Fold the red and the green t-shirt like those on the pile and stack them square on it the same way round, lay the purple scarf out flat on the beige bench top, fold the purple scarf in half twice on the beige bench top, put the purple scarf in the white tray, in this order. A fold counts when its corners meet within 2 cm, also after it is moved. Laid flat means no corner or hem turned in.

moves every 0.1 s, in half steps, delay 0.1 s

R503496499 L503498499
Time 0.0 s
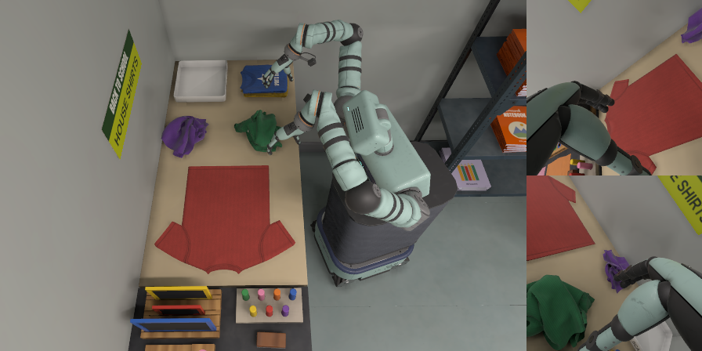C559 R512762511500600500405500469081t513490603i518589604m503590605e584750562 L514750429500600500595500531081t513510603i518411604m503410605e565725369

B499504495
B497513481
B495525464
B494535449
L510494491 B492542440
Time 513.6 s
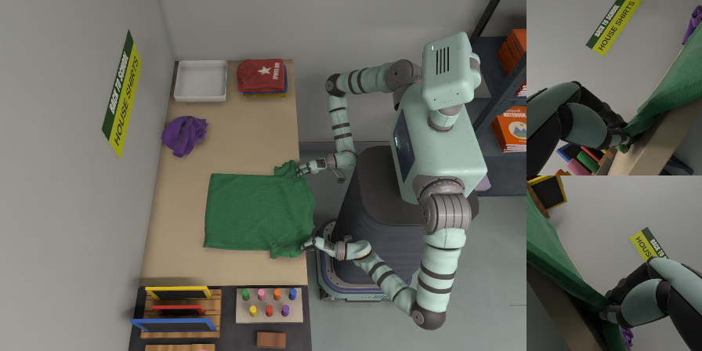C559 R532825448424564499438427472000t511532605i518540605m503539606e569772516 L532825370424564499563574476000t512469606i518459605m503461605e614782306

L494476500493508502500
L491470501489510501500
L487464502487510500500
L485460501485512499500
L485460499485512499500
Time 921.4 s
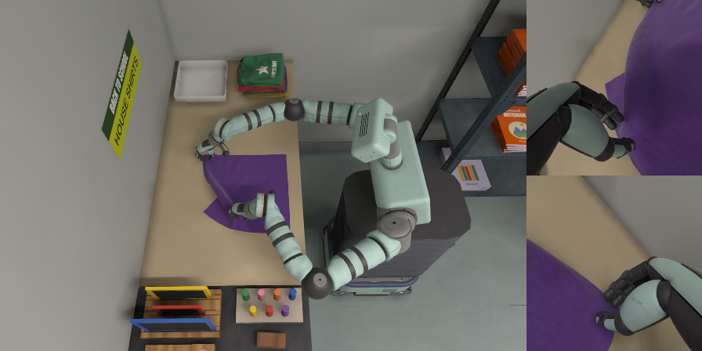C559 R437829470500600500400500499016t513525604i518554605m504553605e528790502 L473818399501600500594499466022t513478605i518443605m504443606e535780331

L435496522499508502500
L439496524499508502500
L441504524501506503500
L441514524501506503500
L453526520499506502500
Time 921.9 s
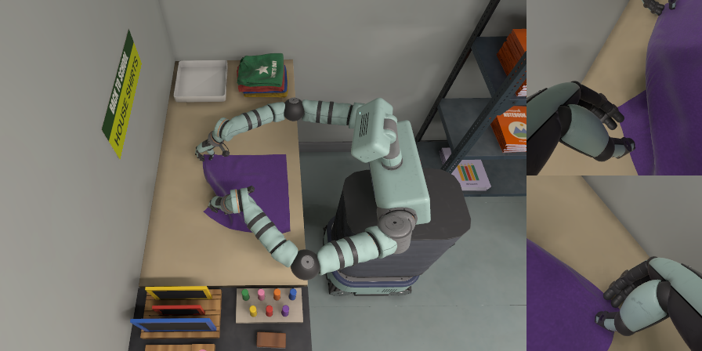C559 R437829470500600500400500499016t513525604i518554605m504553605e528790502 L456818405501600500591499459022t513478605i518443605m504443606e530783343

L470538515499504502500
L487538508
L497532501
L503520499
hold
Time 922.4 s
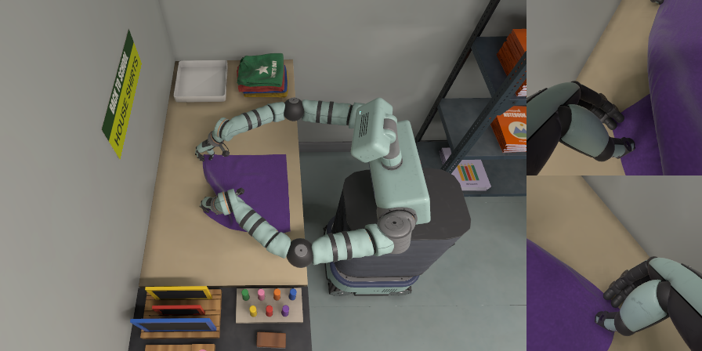C559 R437829470500600500400500499016t513525604i518553605m504553605e528790502 L448828408501600500590499457022t513478605i518443605m504443606e528789353

hold
hold
L503498499
L503500499
Ri499500499 L503502499
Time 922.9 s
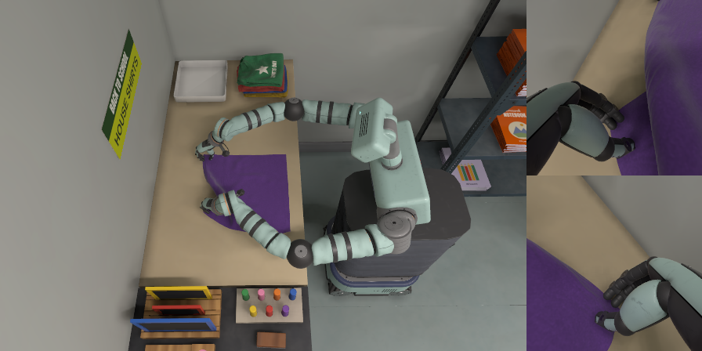C559 R437829470500600500400500499016t513525604i518554605m504553605e528790502 L448829408500600500590500457022t513478605i518443605m504443606e528789353

hold
L503502499m499500500
hold
R504500499i501500501
hold
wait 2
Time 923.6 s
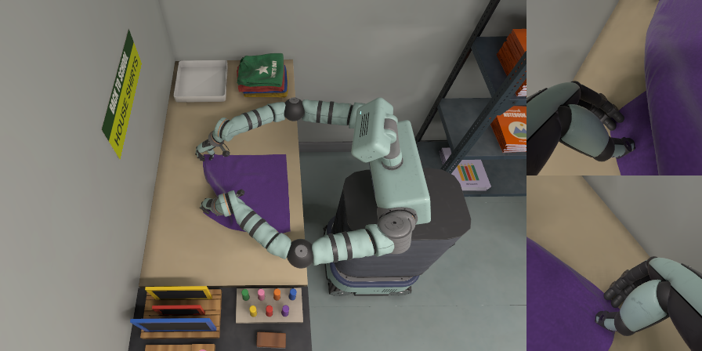C559 R437829470500600500400500499015t513525604i518553605m504553605e528790502 L448829408500600500590500457022t513478605i518443605m503443605e528789353

hold
L500502494500494500500
R502498501 L496502486500488500500t500501500m501500500
Ri500501500 L494502481500482500500t499501499
L493502478500478500500
L493502478500478500500
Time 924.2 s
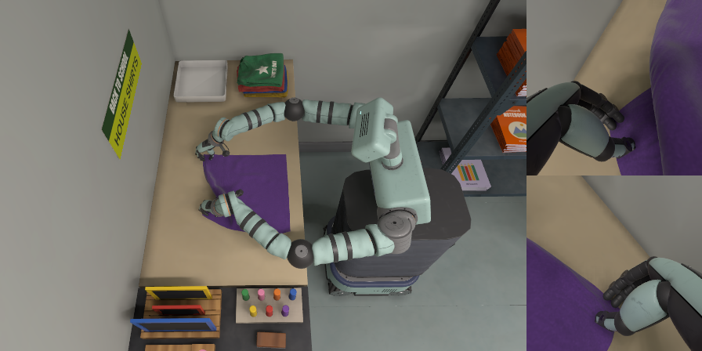C559 R437829470500600500400500499015t513525604i518553605m504553605e528790502 L447829406500600500594500466022t513478604i518444605m504443605e528788352

L493502478498478499500
L493502478498476499500t500500501
L494502479500476500500
L495502477500476500500i499499500m499499500
R503500499 L496502475498476499500t500499500
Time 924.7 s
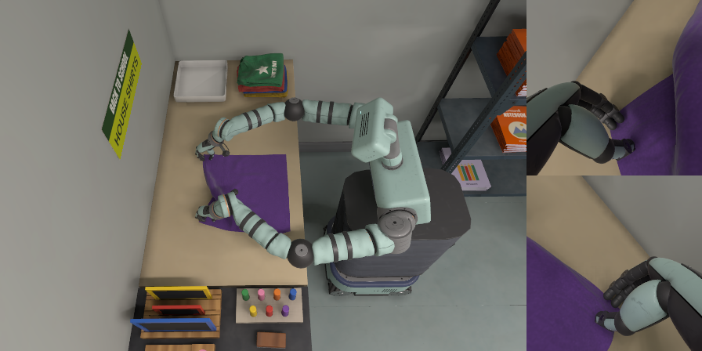C559 R437829470500600500400500499016t513525604i518553605m504553605e528790502 L444829401500600500599500485022t513479604i518444605m504444605e528787352

L495502477498476499500i499499500
R504498499m499501500 L497502478500476500500i500499500
L498502476500476500500
L497502478500476500500
R503500499 L499502483500480500500m501500500
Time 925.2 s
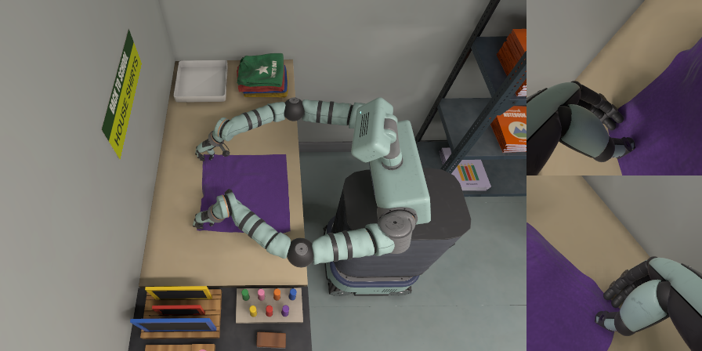C559 R437829470500600500400500499016t513525604i518554605m503554605e528790502 L443829395500600500600500507022t513478604i517443605m503443605e527787353

Rm501500500 L500502487498488499500i501499500
hold
Ri499501501 L503502497500498500500t499501500
Li500499501
hold
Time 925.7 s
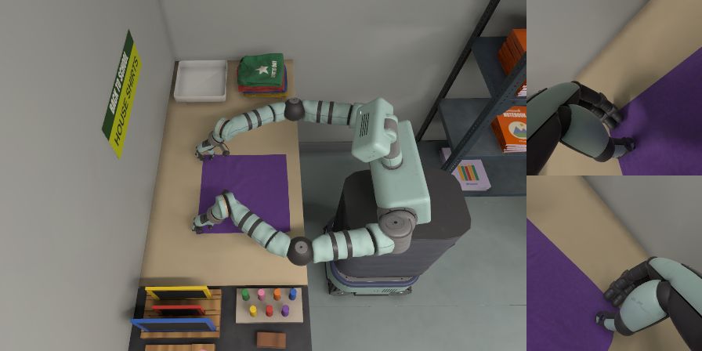C559 R437829470500600500400500499016t513525604i517553605m504554605e528790502 L442829392500600500598500517022t513477604i518443605m504443605e527786354

Lm499501501
Ri500502500 Lm499500500
Ri501502500
R504494501 L503498499
R504488501 L503492499500502500500
R504480499 L504482499
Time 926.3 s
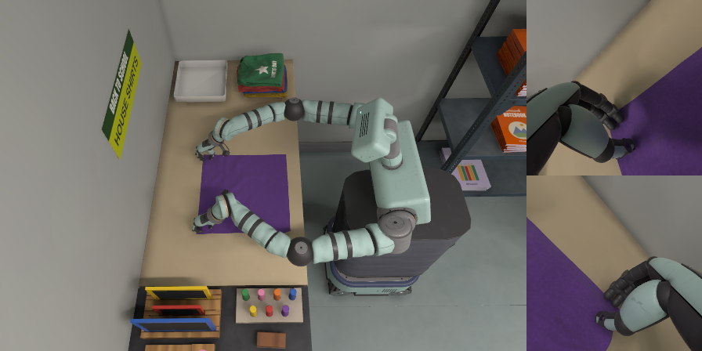C559 R437828470500600500400500499017t513525604i518555606m504554605e528790502 L442829392500600500599500517023t512478604i518443606m503443605e527786353

R507474498i500499500 L507474498500502500500
R506470500 L507472498i500501499
R506474500 L506476500500502500500
R504482499500502500500 L504482501500502500500
R504486499 L504486499500502500500
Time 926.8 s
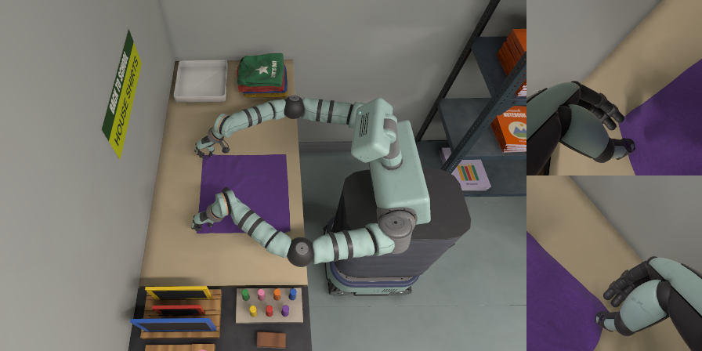C559 R438823470500600500400500500016t512525604i518554606m504554605e528787502 L442823392500600500599500515022t512478604i518444605m503443605e527784352

hold
hold
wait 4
R506498500
L504498499
R504496499
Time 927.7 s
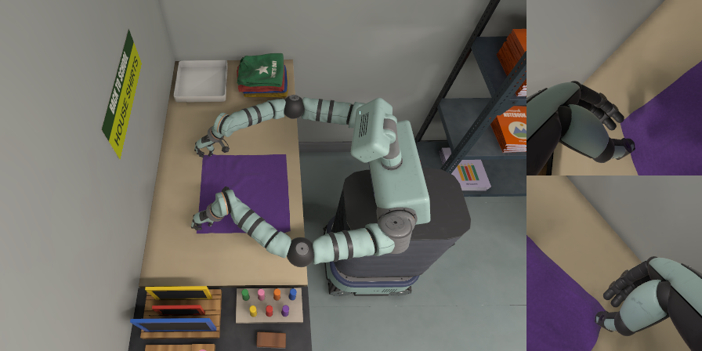C559 R438822470500600500400500500016t512525604i518554606m504554605e528787503 L442822392500600500599500514022t512478604i518444605m503443605e528783352

hold
R507494498t500497500i500503500m500503500 L504494499t500503500i500496500m500497500
R520486498t500491500i500509500m500508500 L517484499500502500500t500507500i500493500m500493500
R536474500t500490500i500509500m500509500 L532472500500504500500
R552464501500498500500i500507500 L546462503500506500500
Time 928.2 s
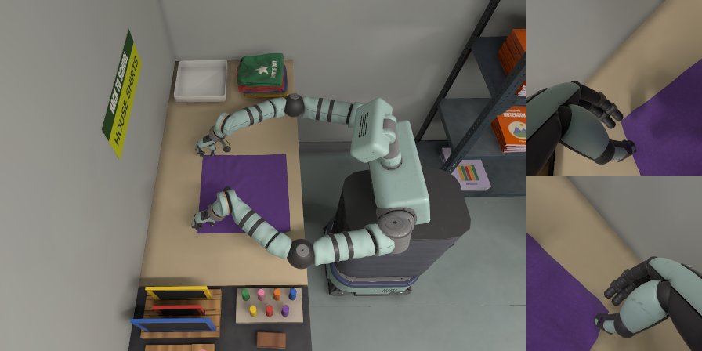C559 R440820470500600500400500500025t512520604i518559606m504558605e529786504 L445821392500600500599500513030t512482604i518439605m503439605e528783350

R561460502 L556458504500508500500
R565466501t500499500 L559466501500508500500
R568478500 L561478502500506500500
R568490500498500499500 L563490502501504498500
R568496500 L563496502501504498500e515490469
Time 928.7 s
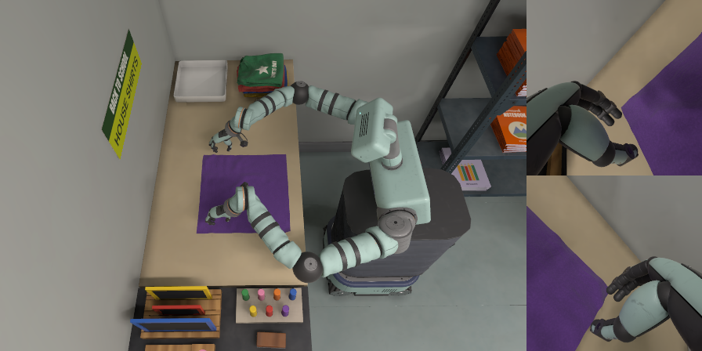C559 R457813470499600500400499499036t512515604i518563606m504563605e534784518 L459813393499600500600501507036t512485604i518437605m503436605e532779339

R570498500 L563498500
R570496499 L567498502501502498500
R572498499 L567498502
R571498501 L567498502501502498500
R571496501 L569498502499504497500
